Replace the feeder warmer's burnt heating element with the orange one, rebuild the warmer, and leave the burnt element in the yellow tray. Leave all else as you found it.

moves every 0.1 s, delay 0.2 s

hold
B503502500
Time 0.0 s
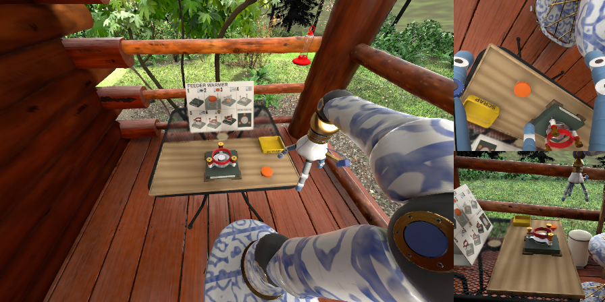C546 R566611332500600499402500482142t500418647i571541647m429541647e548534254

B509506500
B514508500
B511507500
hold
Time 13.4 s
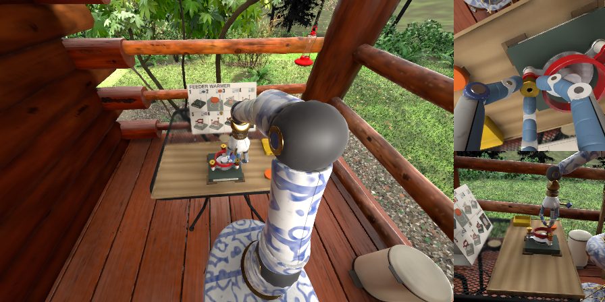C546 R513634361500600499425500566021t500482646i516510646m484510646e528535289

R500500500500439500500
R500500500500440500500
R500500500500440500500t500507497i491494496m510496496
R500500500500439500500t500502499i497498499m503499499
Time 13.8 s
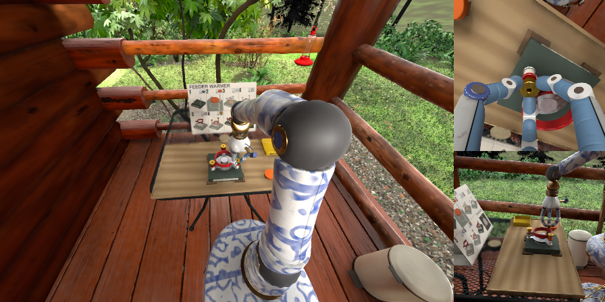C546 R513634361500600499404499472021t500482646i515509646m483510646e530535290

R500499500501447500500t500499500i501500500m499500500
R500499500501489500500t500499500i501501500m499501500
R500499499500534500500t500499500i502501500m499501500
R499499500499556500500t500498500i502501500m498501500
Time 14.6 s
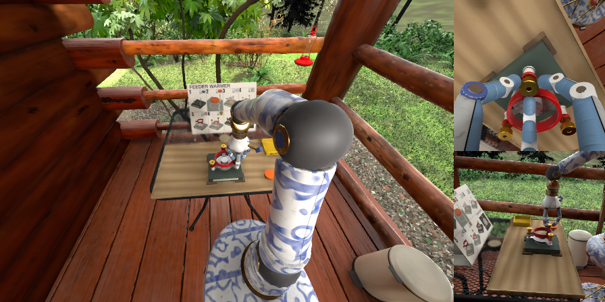C546 R513634361500600499406500465027t500479647i518511646m480511646e530535290

R500500500500560500500t500499500i502500500m501500500
R500500500500560500500m499500500
R500500500500560500500m499500500
R500500500500561501500
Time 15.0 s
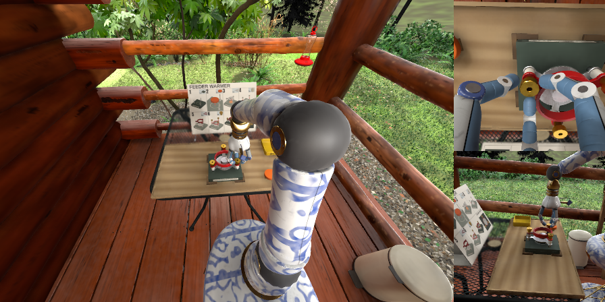C546 R513633361500600499414500551030t500477647i519512646m480512646e529535289

R500500500500561501500
R500500500500560500500
R500500500500560500500
R500500500500560500500
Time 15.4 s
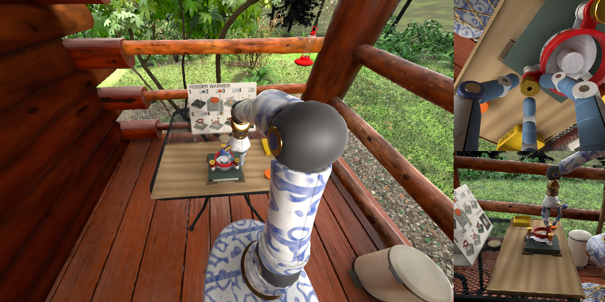C546 R513634361500600499487501599032t500476647i521512647m479512646e528535289

R501500500500560500500
R500499500500560500500
R500499500500560500500
R500500500500561500500
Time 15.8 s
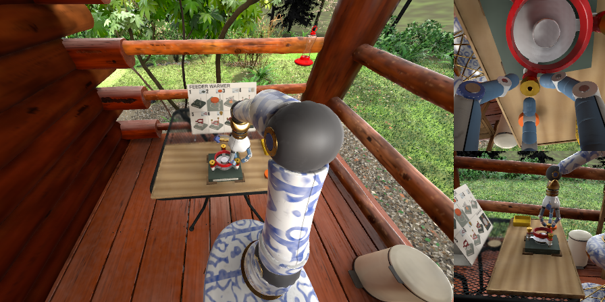C546 R513634361500600499569501572032t500476647i521512647m479512646e526535289

R500500500500561500500
R500501500500560500500
R500501500500560500500t500504500i498499500m502499500
R500501500500560500500t500506500i496498500m504498500
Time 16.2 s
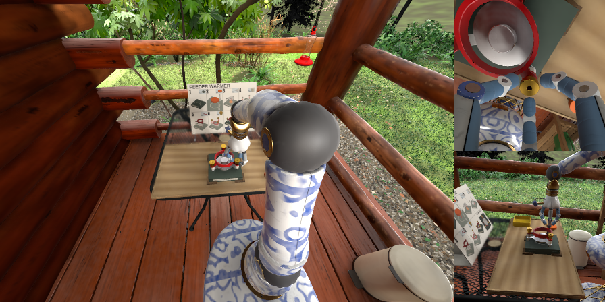C546 R513634361500600499600500491032t500476647i521512647m479512646e525535289

R500500500500556500500
R500500500500536500500t500505500i496498500m504498500
Rt500500499i496497500m504497500
Ri498499500m501499500
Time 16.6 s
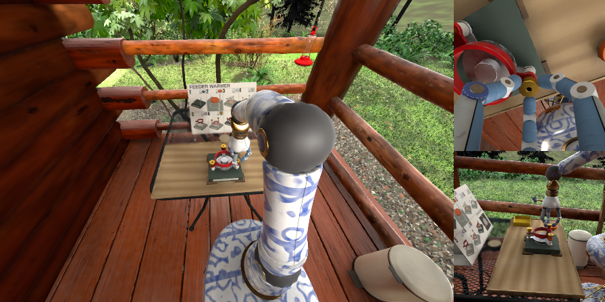C546 R513634361500600499552499414025t500480647i518510647m482511646e524535289

Rt500506498i495497498m504497498
R500500500500496500500t500511496i492496495m508495495
R500500500500475500500t500514495i488493493m512493493
R501500500500453500500t500512495
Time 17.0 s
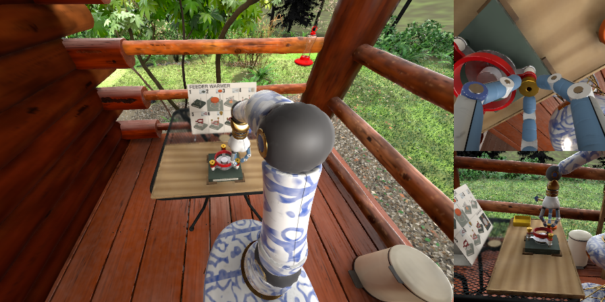C546 R513634361500600499547499412023t500480647i517509647m483510647e524535289

R501499499500442500500
R500499499500439500500
R500500500500439500500i490492494
R501499500500439500500
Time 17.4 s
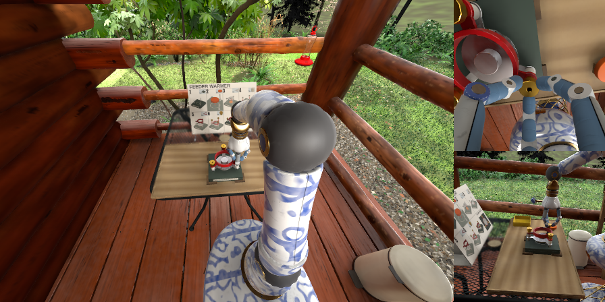C546 R513634361500600499588500452021t500482647i515510646m484509646e525535289

R501499500501440500500
R500500500500440500500
R500499499500440500500
R500499500500439500500
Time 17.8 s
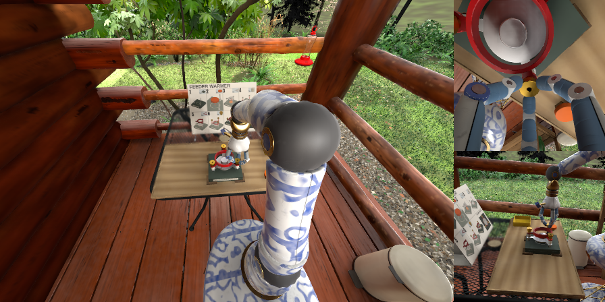C546 R513634361500600499592500539021t500482647i515510646m484509646e526535289

R500499500500439500500
R500500500500440500500
R501500500500440500500
R500499500500439500500
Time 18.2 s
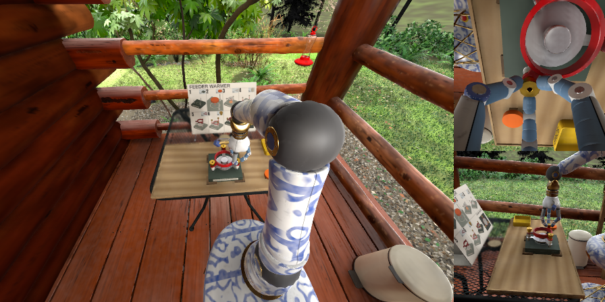C546 R513634361500600499527501596021t500482647i516510646m484510646e527535289

R500499500500439500500
R500500500500440500500
R500500499500440500500
R500499499500439500500i490490494m512494494
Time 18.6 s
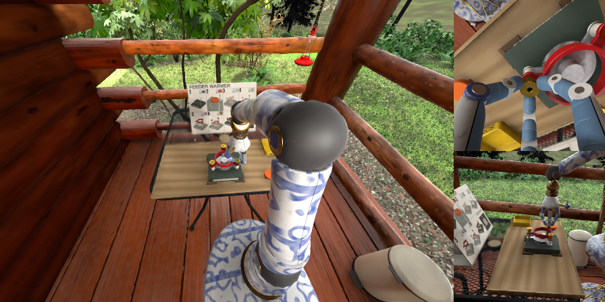C546 R513634361500600499442500581021t500482647i516510646m484510646e528535289

R500499500500439500500
R500500500500440500500
R500500499500440500500
R500500499500440500500t500508497i493493496m509495496
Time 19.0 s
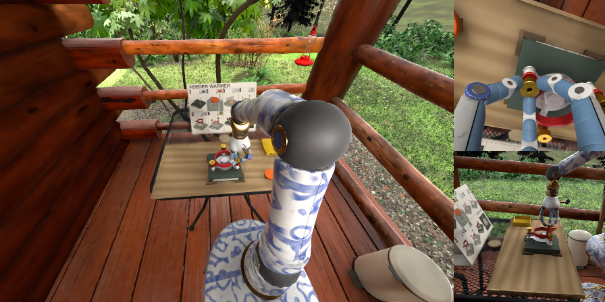C546 R513634361500600499400500494021t500483647i516510646m484510646e530535290

R500500499500440500500t500503499i497498499m503498499
R500499499500447500500t500499500i501500500m500501500
R501499499500489500500t500499500i501501500m499501500
R501499500500534500500t500499500i502501500m499502500
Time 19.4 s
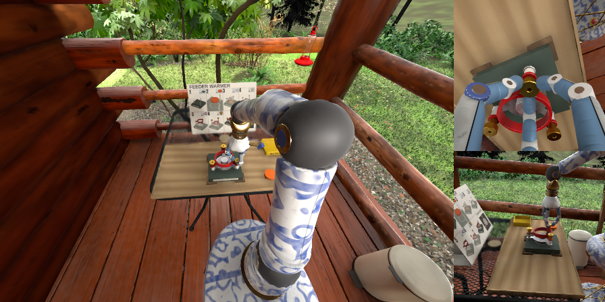C546 R513634361500600499441499419022t500482647i516510646m483510646e531535290

R500499500500556500500t500498500i503501500m499501500
R500499500500560500500t500497499i503501500m497501499
R500499500500561500500i502501500m498501500
R500500500500561500500t500497499m499500500
